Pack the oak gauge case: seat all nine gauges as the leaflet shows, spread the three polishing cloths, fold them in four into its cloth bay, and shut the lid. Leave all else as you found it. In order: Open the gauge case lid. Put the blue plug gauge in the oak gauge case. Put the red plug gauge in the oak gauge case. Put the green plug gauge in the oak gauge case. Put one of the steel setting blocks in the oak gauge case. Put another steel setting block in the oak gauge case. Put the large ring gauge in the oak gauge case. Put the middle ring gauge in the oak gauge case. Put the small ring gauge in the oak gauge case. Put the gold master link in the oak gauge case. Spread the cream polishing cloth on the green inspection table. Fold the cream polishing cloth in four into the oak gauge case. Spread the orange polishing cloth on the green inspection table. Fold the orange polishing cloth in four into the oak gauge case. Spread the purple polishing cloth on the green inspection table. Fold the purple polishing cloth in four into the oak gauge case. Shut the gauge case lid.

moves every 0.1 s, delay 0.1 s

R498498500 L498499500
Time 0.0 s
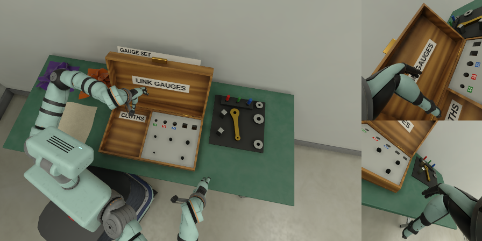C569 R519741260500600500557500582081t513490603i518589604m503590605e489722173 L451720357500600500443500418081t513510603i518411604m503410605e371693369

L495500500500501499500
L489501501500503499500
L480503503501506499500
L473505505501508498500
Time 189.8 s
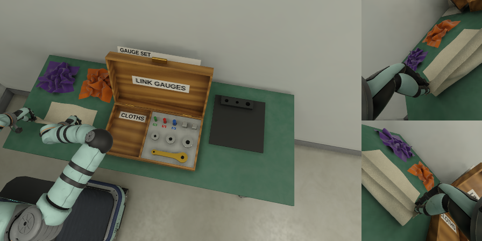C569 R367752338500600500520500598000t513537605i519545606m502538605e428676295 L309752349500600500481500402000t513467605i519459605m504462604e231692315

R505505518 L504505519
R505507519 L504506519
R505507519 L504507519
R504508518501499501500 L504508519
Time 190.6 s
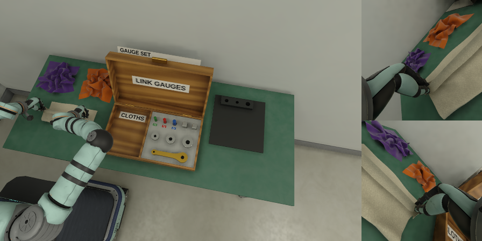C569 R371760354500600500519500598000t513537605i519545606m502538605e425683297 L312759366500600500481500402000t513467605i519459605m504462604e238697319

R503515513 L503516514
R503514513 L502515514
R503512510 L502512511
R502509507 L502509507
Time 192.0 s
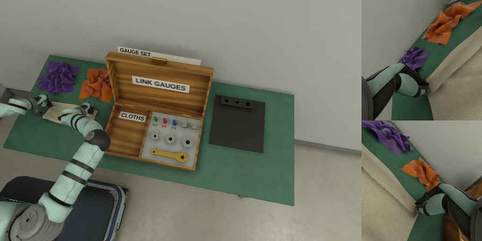C569 R372769363500600500519500598000t513537604i519545606m502538605e421690299 L314769375500600500481500402000t514467605i520459605m504461604e244704320

R500497498t499479500i499516499m501521501 L500497498t498516500i496481500m499482501
Ri499513499m501516500 L500497499t499516500i498483499m500486500
R500498499t500492500i499506500m501508500 Lt500507500i499492499m500494499
Ri499501500m501502500 Li500498500m500498500
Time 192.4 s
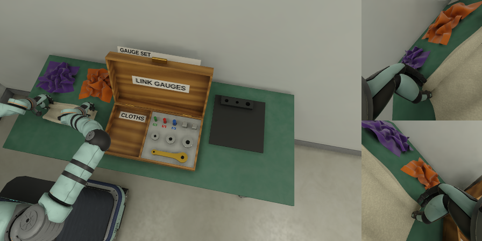C569 R373768363500600500519500598027t512520604i518560605m503559605e421690299 L314768375500600500481500402026t512480604i518441605m503442605e244704320

hold
Rm500499500
hold
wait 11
R500492500t500495500i500505500m500505500 L501493501t500505500i500495500m500495500
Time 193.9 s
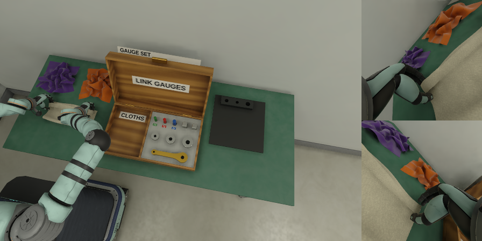C569 R372768363500600500519500598031t513518604i518561605m504561605e421690299 L314768375500600500481500402030t513482605i518439605m503439605e244704320

R500485500 L501487503
R500479496t500496500 L500480500t500504500e500487503
R499476490 L499476494
R496480479 L496479482
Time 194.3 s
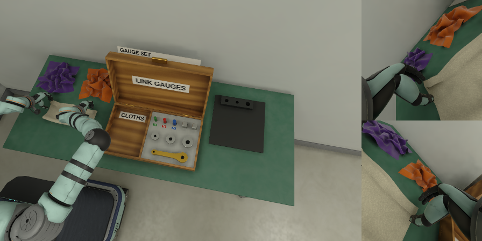C569 R372763363500600500519500598039t513514604i518565605m503565605e422686298 L314763376500600500481500402039t513486605i518435605m503435605e244700321

R494488468 L494486469
R492496461e507493496 L493494462
R492501459e505496497 L492501460
R494503466 L493503465
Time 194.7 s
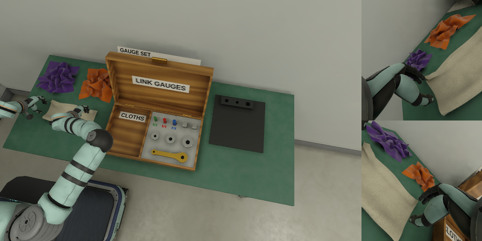C569 R370758351500600501519499598040t513513604i518566605m503566605e426681296 L312758364500600501481501402040t512487605i518434605m503435605e237697318

R496503474 L495503473
R497502483 L498501483
R498500490 L499500491
L500499495
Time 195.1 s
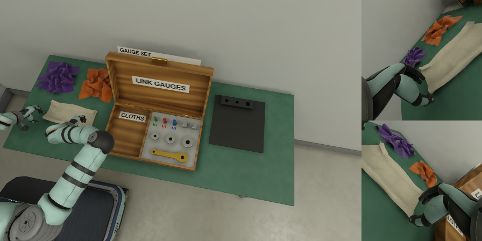C569 R368759339500600501519499598040t513513604i518566605m503566605e427682296 L309759353500600500481501402040t512487605i518434605m503435605e233698316

R500499498 L500499498
hold
hold
R501503501 L501503502
R502509503 L502508506
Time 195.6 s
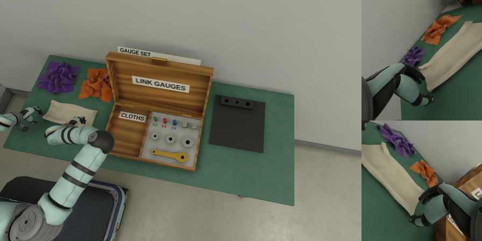C569 R367759338500600500519500598040t513513604i518566605m503566605e427682296 L309759352500600500481500402040t512487605i518434605m503435605e233698316

R502515505 L503514509
R502520505 L504518511
R502520504 L502520507
R501518501 L501519502
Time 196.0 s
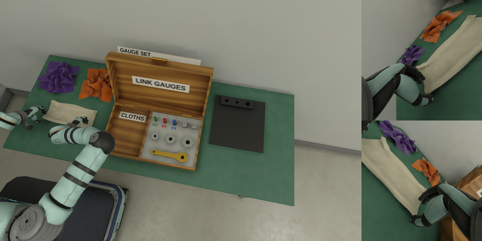C569 R368766341500600500519500598040t513513604i518566605m503566605e426687296 L310766356500600500481500402040t512487605i518434605m503434605e235702316

R500512499 L500513500e503506500
R500506498 L500506499
hold
hold
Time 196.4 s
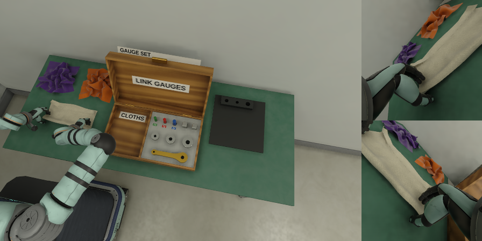C569 R368772341500600500519500598040t513513604i518566605m503566605e426692296 L310772357500600500481500402040t512487605i518434605m503434605e236705316

L500499499
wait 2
R500499499
Rt500504500i500496500m500496500 Lt500495500i500504500m500504500
R500499500t500505500i500495500m500495500 L501499500t500494500i500505500m500505500
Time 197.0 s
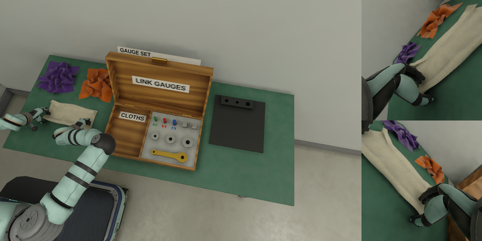C569 R368772341500600500519500598040t513513604i518566605m503566605e426692296 L310772357500600500481500402040t512487605i518434605m503435605e236705316

R501499501t500505500m500495500 L501499501t500494500i500505500m500505500
R501499502t500504500i500496500m500495500e498497502 L501499501t500495500i500505500m500505500
Rt500504500i500496500m500495500 L500499501t500496500i500505500m500505500
R500498501t500504500i500496500m500495500 L500498501t500496500i500505500m500505500
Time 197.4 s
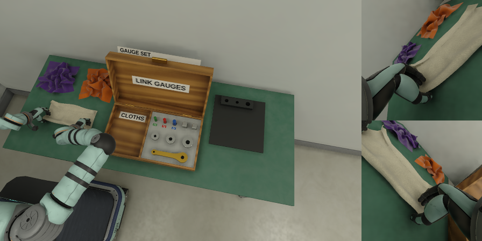C569 R368773342500600500519500598030t513518604i518561605m504560605e425691296 L311773357500600500481500402028t513481605i518440605m503440605e237705316

R501498501t500504500i500496500m500495500 L500498501t500496500i500505500m500505500
R501499501t500504500i500496500m500495500 L501499501t500495500i500505500m500505500
R501499501t500504500i500496500m500495500 L501499501i500506500m500505500
Rt500504500i500496500m500495500 Lt500495500i500506500m500505500
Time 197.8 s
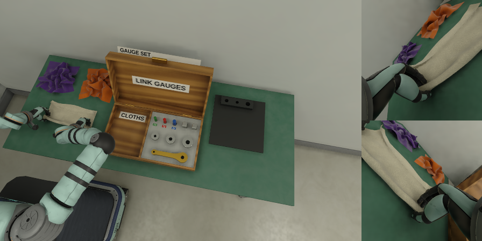C569 R369773343500600500519500598020t513522604i518556605m504554605e425691297 L311773358500600500481500402018t513476605i518446606m503446605e237705316

Rt500504500i500496500m500495500 Lt500495500i500506500m500505500
Rt500504500i500496500m500495500 Lt500494500i500506500m500505500
Rt500505500i500496500m500495500 Lt500494500i500506500m500505500
Rt500505500i500495500m500494500 Lt500494500i500507500m500505500
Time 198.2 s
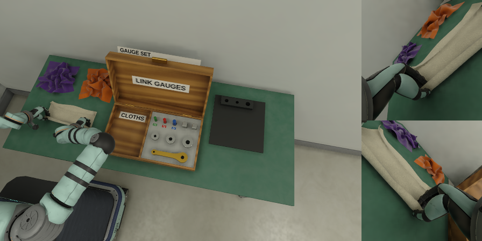C569 R369773343500600500519500598011t513527605i517551605m504548606e425691297 L311773359500600500481500402007t513471605i518452606m503452605e237705316

Rt500505500i500495500m500494500 Lt500494500i500507499m500506500
Rt499506499i500495500m500493499 Lt500493500i500506498m500506500
Rt499503499i500495500m500498499 Lm500506499
Ri500495499 Lt500488496i498507497m500504498
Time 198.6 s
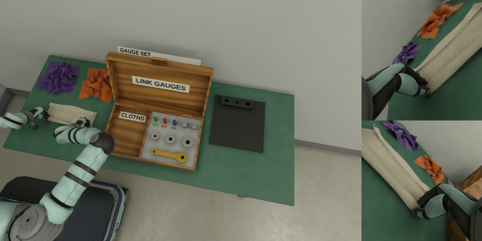C569 R369772343500600500519500598005t514528605i518546606m503545607e425691297 L311772359500600500481500402000t513469606i519457606m503456606e237705317

Ri500494499 Lt502476491i497515493m501508495
Ri500494498 Lt503466485i496521490m501511494
R500499499 Lt504465484i497521489m501512494
Rt500511497i499495498m500495498 Lm500512494
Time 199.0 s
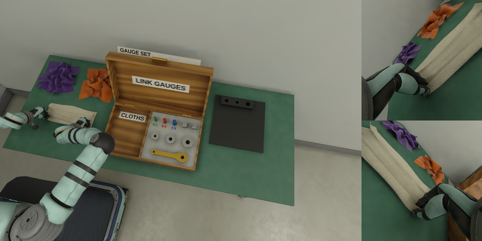C569 R369772343500600500519500598005t514527605i518542606m503545606e425691297 L311772359500600500481500402000t513468606i518458605m504457606e237705317

Rt501521492i499490495m501492496
Rt502530487i498484492m501490495
Rt502528487
Rm500493496
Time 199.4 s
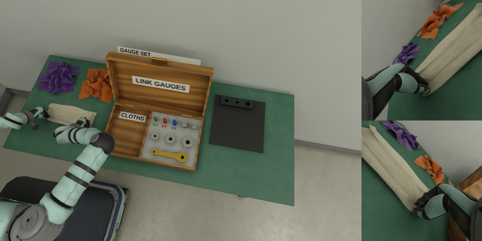C569 R369772343500600500519500598000t515530605i520541605m504541604e425691297 L311772359500600500481500402000t512468606i518459605m504457606e237705317

R500497500i497483491 L500497500
R501493501i498482491m500492496 L500493500
R501488502t502528487 L500488501
R501482502 L500483502
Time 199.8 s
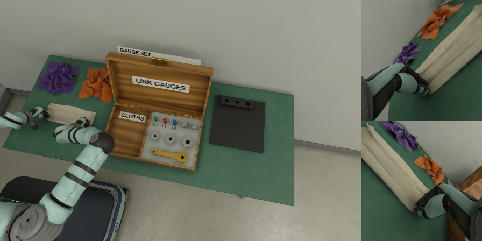C569 R369771343500600500519500598000t515531605i518542605m503541604e425690297 L311771359500600500481500402000t512468606i518459605m504458606e237705317

R501477503 L500477502
R501472504 L501471502
R502469505 L501468502
R502468506 L500468503
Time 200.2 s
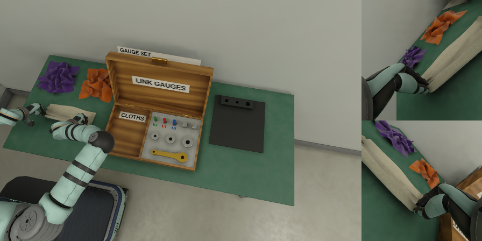C569 R369762345500600501519500598000t514531605i518542605m503541605e426684296 L311762360500600500481500402000t511467606i518459605m504458606e236700318

R502468506e500477498 L500468503e499479503
R501468506 L500468503
R502468505 L501468502
R502468505 L501468502
